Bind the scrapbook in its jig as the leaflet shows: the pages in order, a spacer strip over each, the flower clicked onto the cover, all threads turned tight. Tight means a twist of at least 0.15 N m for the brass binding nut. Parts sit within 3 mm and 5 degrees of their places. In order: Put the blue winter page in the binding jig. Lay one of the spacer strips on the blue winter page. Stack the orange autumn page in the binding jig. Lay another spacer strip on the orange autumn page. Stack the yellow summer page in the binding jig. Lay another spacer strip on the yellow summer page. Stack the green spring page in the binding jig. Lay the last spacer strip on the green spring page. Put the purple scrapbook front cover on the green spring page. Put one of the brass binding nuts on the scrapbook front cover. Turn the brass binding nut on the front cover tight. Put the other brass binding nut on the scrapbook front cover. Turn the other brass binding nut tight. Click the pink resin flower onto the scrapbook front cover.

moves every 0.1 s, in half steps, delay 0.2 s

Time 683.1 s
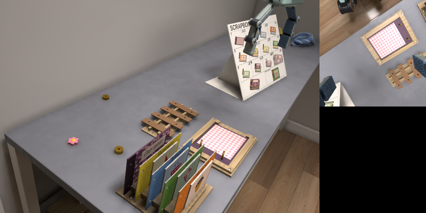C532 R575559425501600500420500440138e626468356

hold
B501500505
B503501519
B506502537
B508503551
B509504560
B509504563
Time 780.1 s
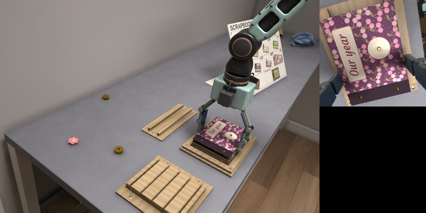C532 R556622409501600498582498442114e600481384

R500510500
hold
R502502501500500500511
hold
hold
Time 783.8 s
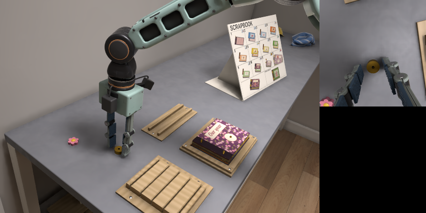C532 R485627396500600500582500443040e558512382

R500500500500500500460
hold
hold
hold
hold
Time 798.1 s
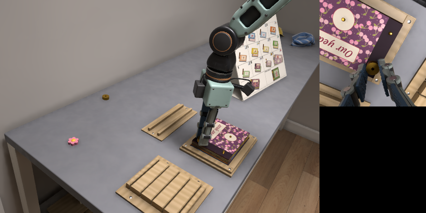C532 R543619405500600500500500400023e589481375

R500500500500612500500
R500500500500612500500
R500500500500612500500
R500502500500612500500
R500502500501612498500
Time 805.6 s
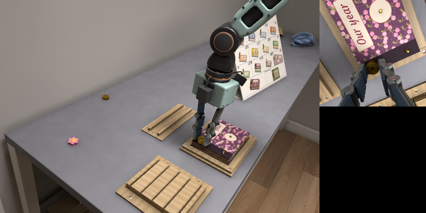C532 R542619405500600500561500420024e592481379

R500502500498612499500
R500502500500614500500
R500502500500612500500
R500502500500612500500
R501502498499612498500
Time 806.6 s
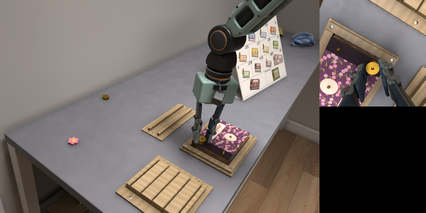C532 R543619405500600499400500494024e582482365

R500502500500612500500
R498502499500614500500
R498502499501614498500
R498502499501612498500
R498502499500612500500
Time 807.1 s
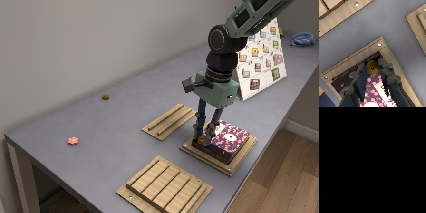C532 R543619405500600500457500590024e576484356

R499502502500612500500
R499502502498608499500
R499502502500592500500
R499502502501572498500
R499502502501540498500
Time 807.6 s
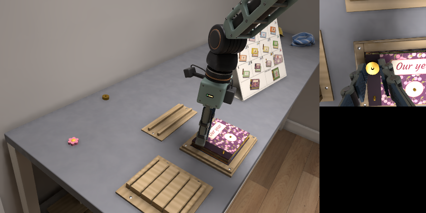C532 R543619405500600499549500587024e570487349

hold
R499502502
R499502502500500500500
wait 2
R499502502502498501510
hold
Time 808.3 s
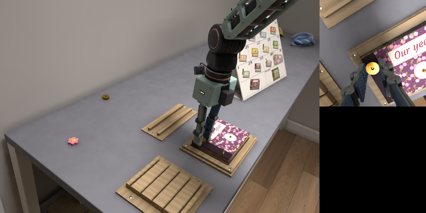C532 R543619405500600499576500565024e568489346

hold
hold
R500500500500496500500
R501500498500472500500
R501500498500444500500
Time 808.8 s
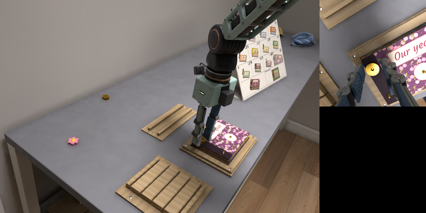C532 R542619405500600500576500565034e568489346

R500500500500420500500
R499500502500402500500
R499500502500392500500
R500500500500390500500
R500500500500392500500
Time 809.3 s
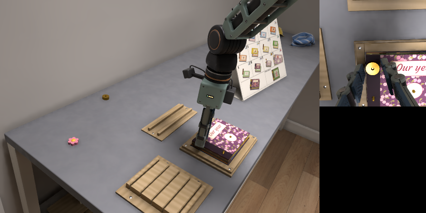C532 R543619405501600500527500596034e572486351

R500500500499394502500
R500500500498392501500
R500500500500392500500
R500500500500392500500
R500500500500394500500
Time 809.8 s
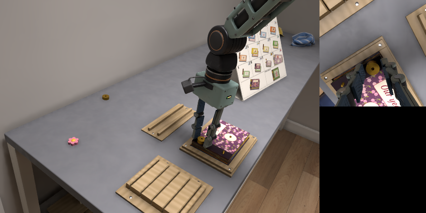C532 R543619405500600499431501572034e578483359

R500500500500392500500
R500500500500392500500
R500498500499392502500
R500498500499394502500
R500500500500394500500
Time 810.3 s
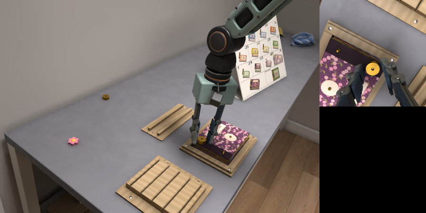C532 R543619405501600500403501476034e583481366

R500500500500394500500
R500500500500394500500
R502500501500394500500
R500500500500392500500
R500500500500392500500
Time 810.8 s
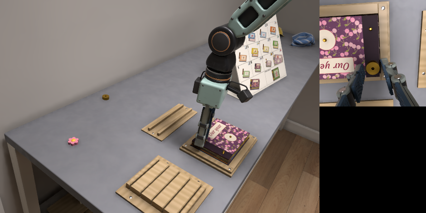C532 R542619405500600500470500405034e588481373

R500500500500392500500
R500500500500394500500e513502520
R500500500500394500500
R500500500500392500500
R500500500499392502500
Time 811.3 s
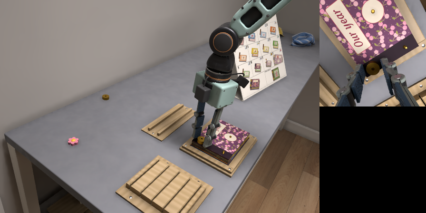C532 R543619405501600500566500425034e593481380

R500500500499392502500
R500500500500392500500
R500500500500392500500
R500502500500394500500
R502502501500396500500
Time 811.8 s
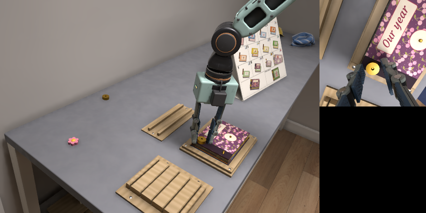C532 R543619405500600500598500519034e598483387

R500500500500410500500
R500500500499430502466
R500500500500462500500
hold
hold
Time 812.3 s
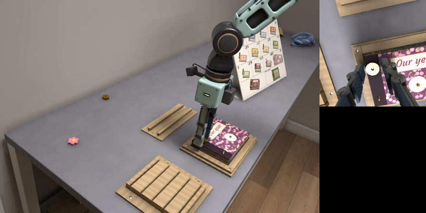C532 R542619405500600500547500588034e603486395

hold
hold
R500500500499504502500
R500500500499528502500
R500500500500558500500
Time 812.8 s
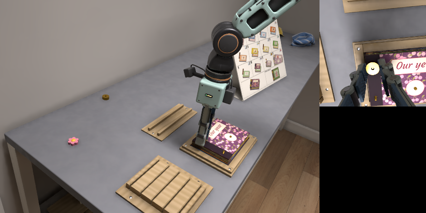C532 R543619405501600500543500590024e603486395

R500500500498586499500
R500500500498604499500
R500500500501610498500
R500500500501612498500
R500500500501612498500
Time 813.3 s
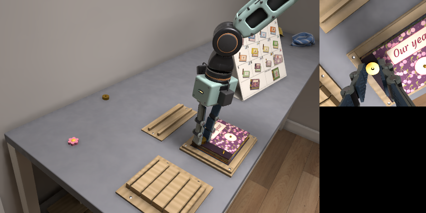C532 R543619405500600499587500549024e600484390

R500500500501612498500
R500500500501612498500
R500500500501612498500
R500500500501612498500
R500500500499612498500
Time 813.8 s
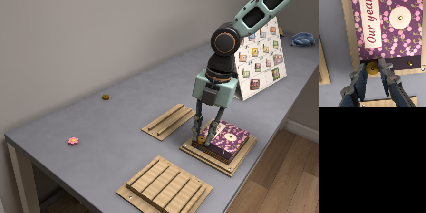C532 R543619405500600500584500446024e594482382

R500500500498614499500
R500500500500612500500
R500500500501610498500
R500500500499614498500
R500500500500614500500
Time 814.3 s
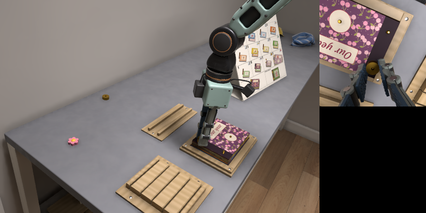C532 R543619405500600500493500400024e589481375

R500500500500612500500
R500500500500612500500
R500500500500614500500
R500500500500612500500
R500500500500612500500e474508468
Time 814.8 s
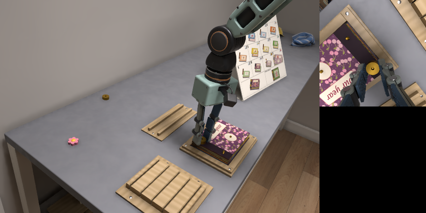C532 R543619405500600500409500459024e584481368

R500500500501612498500
R500500500501612498500
R500502500500612500500
R500502500500612500500
R500502500501612498500
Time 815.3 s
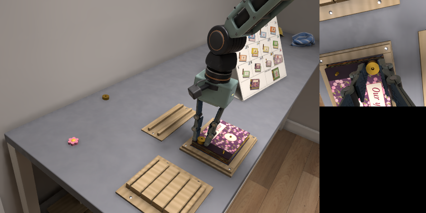C532 R543619405500600500428500569024e577483358

R500502500501614498500
R500502500501614498500
R500502500500608500500
R500502500500592500500
R500502500500576500500
